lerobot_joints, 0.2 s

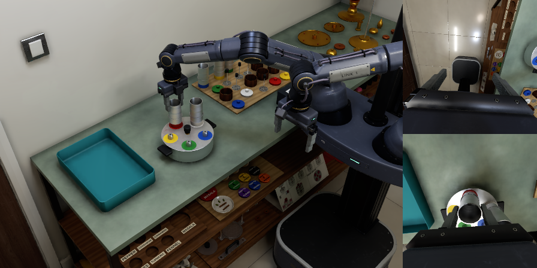R joints 10 57 -69 59 42 73 31, 485 -573 969, 0 0 -100, -100 4 0, 52. L joints -41 37 -4 79 -14 77 41, 445 -33 1129, 0 0 -100, 0 -100 0, 110. Torso joints 575. Base. Camera 1290 533 2011, -49 -57 -66, -75 66 -2
{"right_j1.pos": 9.6, "right_j2.pos": 56.9, "right_j3.pos": -68.9, "right_j4.pos": 59.1, "right_j5.pos": 42.2, "right_j6.pos": 73.4, "right_j7.pos": 31.0, "right_grip.pos": 47, "left_j1.pos": -40.7, "left_j2.pos": 37.0, "left_j3.pos": -4.5, "left_j4.pos": 78.9, "left_j5.pos": -13.7, "left_j6.pos": 76.8, "left_j7.pos": 41.4, "left_grip.pos": 100, "t1.pos": 574.6, "forward.pos": 0.0, "left.pos": 0.0, "turn_left.pos": 0.0}

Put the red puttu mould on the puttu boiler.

{"right_j1.pos": 9.7, "right_j2.pos": 57.0, "right_j3.pos": -68.9, "right_j4.pos": 59.0, "right_j5.pos": 42.2, "right_j6.pos": 73.5, "right_j7.pos": 31.0, "right_grip.pos": 57, "left_j1.pos": -40.7, "left_j2.pos": 37.0, "left_j3.pos": -4.5, "left_j4.pos": 78.9, "left_j5.pos": -13.7, "left_j6.pos": 76.8, "left_j7.pos": 41.4, "left_grip.pos": 100, "t1.pos": 574.5, "forward.pos": -0.1, "left.pos": 0.0, "turn_left.pos": 0.0}
